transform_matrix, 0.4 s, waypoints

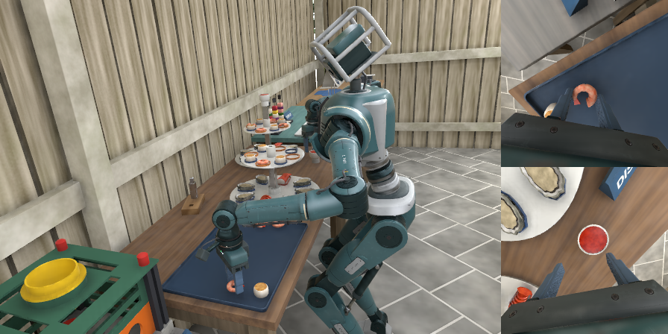R 276 -377 869, 1 1 -100, -70 -71 -2, 78. L 268 607 811, 1 0 -100, 75 -66 1, 42. Base. Camera -142 1332 1446, 39 -85 -35, -92 -38 -10
right matrix: 0.711 -0.704 0.007 0.276 -0.704 -0.710 0.015 -0.377 -0.005 -0.015 -1.000 0.869; gripper: 0.078
left matrix: 0.664 0.748 0.014 0.268 0.748 -0.664 -0.003 0.607 0.007 0.012 -1.000 0.811; gripper: 0.042
base: 0.000 0.000 0.000

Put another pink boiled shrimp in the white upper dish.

right matrix: 0.710 -0.704 0.007 0.276 -0.704 -0.710 0.015 -0.377 -0.005 -0.016 -1.000 0.869
left matrix: 0.930 0.368 0.007 0.275 0.368 -0.930 -0.007 0.493 0.004 0.009 -1.000 0.877; gripper: 0.040
